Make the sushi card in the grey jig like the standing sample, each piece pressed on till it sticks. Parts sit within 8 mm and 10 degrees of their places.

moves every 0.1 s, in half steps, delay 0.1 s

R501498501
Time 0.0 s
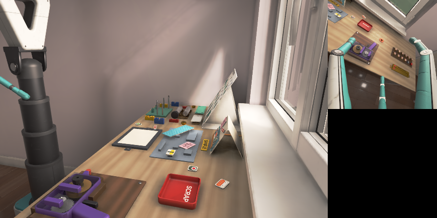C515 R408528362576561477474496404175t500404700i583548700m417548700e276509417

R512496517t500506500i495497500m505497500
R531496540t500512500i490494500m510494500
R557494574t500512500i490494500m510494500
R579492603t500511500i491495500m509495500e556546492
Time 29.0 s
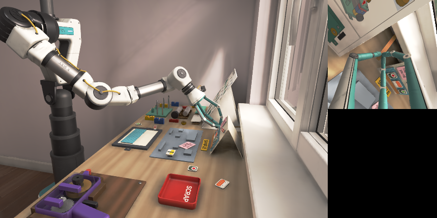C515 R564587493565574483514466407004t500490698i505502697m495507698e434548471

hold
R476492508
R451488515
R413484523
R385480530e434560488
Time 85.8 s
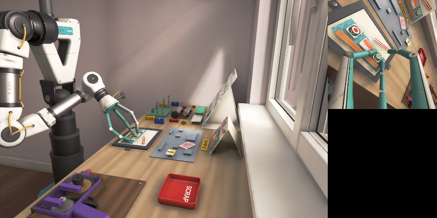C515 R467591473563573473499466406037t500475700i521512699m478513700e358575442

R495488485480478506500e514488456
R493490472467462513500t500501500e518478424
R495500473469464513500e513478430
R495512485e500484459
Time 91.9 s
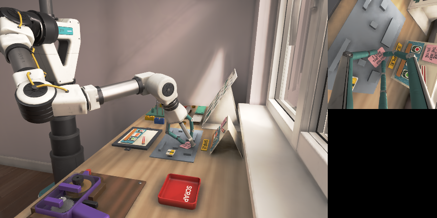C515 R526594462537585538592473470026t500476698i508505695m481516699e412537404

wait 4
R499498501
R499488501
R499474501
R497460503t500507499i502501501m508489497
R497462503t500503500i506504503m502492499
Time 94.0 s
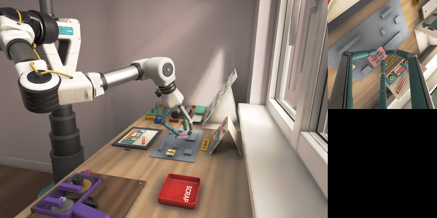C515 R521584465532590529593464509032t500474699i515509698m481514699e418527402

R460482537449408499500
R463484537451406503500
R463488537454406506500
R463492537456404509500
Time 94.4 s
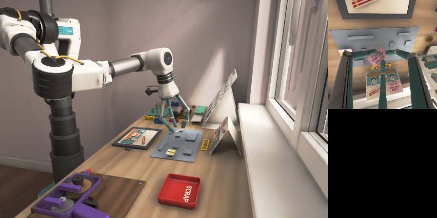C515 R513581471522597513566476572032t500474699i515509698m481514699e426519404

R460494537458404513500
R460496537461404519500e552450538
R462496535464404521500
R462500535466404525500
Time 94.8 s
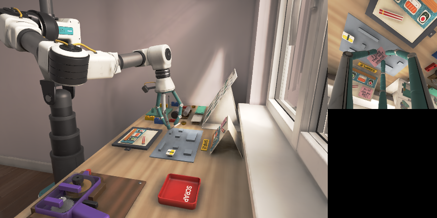C515 R506580476512599497515501599032t500474699i515509698m481514699e436511410

R460502537469404528500
R462504538470404532500
R463506537473406535500
R463510537476406541500
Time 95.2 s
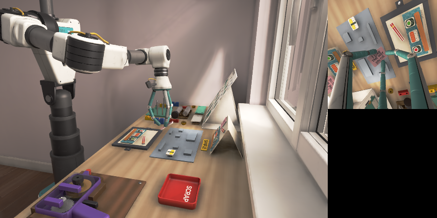C515 R499581481502598481457518589032t500474699i515509698m481514699e444504420

R462512535479406543500e542452572
R460516537481408547500e541450579
R462518535482410549500t500504499e540440586
R460526537485412554500e533468591
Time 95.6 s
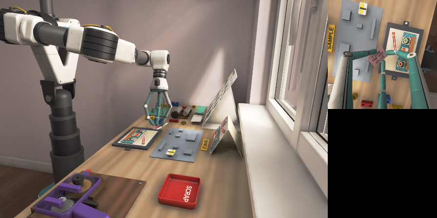C515 R492583486493594467413510549032t500474699i515509698m481514699e452497432

R463528534488416554500e525490585
R469528528491432548500
R478522521494450536500t500505499i499500499m505494498
R486512512497472521500t500504499i500500499m503495498
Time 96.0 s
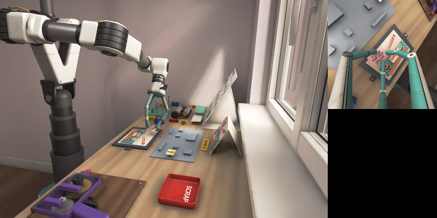C515 R485587491484587453402482501032t500474699i515509698m481514699e457494447

Ri501500500
R497500503
Rm503495499
hold
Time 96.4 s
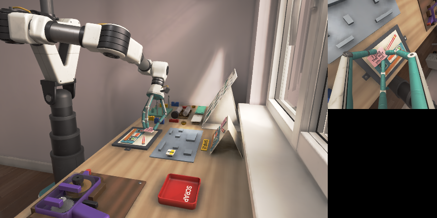C515 R483589492482584450404473490032t500474699i515509698m481514699e457496451

R499500501
R497510500501498499500
R497518500501496499500
R497522500
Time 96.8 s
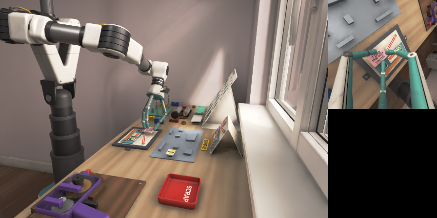C515 R483589492482585450404473490032t500474699i516509698m481514699e457496451

R499520501
hold
R499506501
Ri499500500m504494499
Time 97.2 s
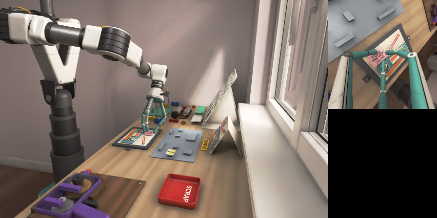C515 R483593492483585450404474488032t500475699i516509698m481515699e457498451

Rt500505499i498499499m505493498
Rt500506499i496498499m507492498
hold
R497498500t500503499i502501500m503494498
R497494500t500497500i510506502m496498500
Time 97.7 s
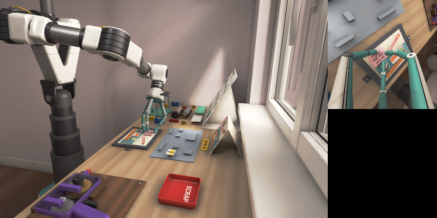C515 R483593492483585450404474488029t500475699i512507697m481515699e457498451

R497492500t500493501i515509503m491501501
Rt500492501i512507502m491502501
R497494500t500495501m492503501
Rm493504500
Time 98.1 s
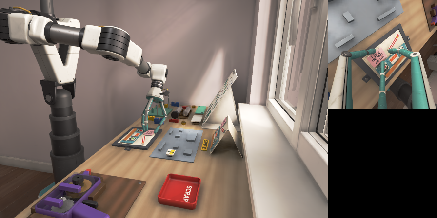C515 R483592491483585450404474488047t500469699i526515700m476514699e457497451

R497496500m493504501
Rm493505501
R497492503m493505501
R499488501m493505501
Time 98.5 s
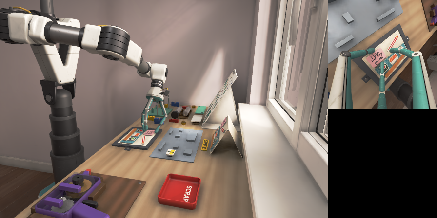C515 R483592491483585450404474488051t500467700i528516700m473514699e457497450

R511490497m494505501
R525494493
R536498490m499501501
R536500490m503498500
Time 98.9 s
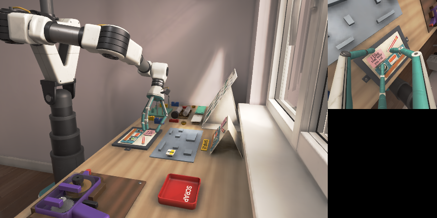C515 R485591490483585450404474488056t500467700i528516700m467519700e457497450

R525506493m504497500
R513514498m504497499
R503520500
R499520501
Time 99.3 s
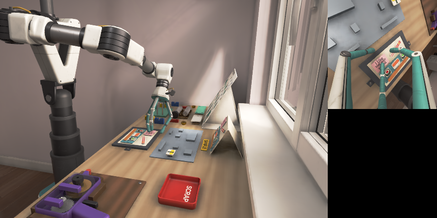C515 R490592489483585450404473488053t500467700i528516700m471518700e457497452

R499518501m497498501
Rm494497502
R499498499m490497503
R499482499m487498504e503484497
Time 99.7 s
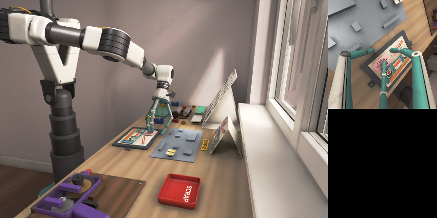C515 R490594489483585450404473488049t500467700i528516700m481518697e457499452

R499464504m485498504
R500452511m487498503
R500460511m496499501
Rm504501499
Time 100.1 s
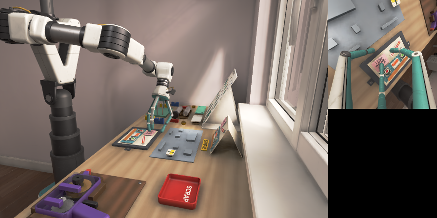C515 R490589489483585450404474488055t500467700i528516700m466515701e457495452

Rm506501498
R500496503
hold
R499492501t500498500i503502500m498502500
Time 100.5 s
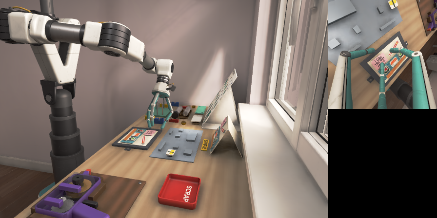C515 R490586490483585450404474488053t500467700i528516700m471516699e458494452

R497472506500494500500t500497500m497502500e503474500
R495444509500488500500e506436503
R489408520500472500500e506410503
R486384530500456500500e502386507
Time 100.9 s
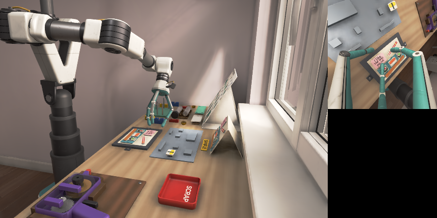C515 R490582491485585450405474485059t500464700i531518700m469518699e458490452

R479390543500436500500e496382513
R476410549499424501500e494400516
R475446545499430501500
R482474535499446501500
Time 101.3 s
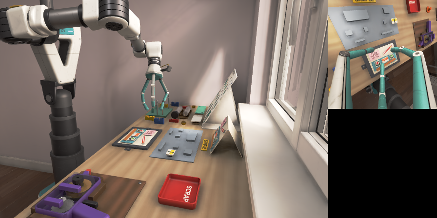C515 R489564497503585448415474454059t500464700i531518700m469518699e458470454

R491492519500470500500
hold
hold
hold
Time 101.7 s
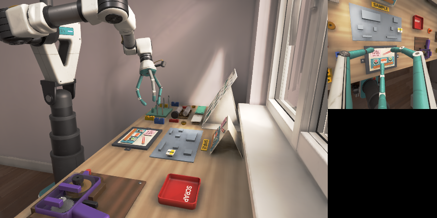C515 R487561501515585449429474435059t500464700i531518700m469518699e457466454

hold
hold
hold
hold
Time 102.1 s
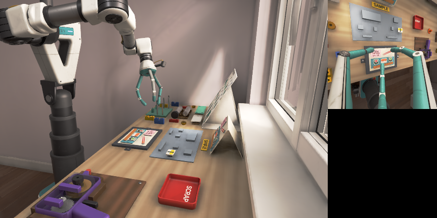C515 R487561501515585449429474435059t500464700i531518700m469518699e457466454

hold
hold
hold
hold
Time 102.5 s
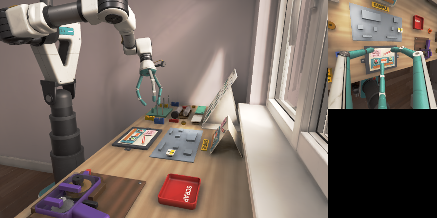C515 R487561501515585449428474435059t500464700i531518700m469518699e457466454

done
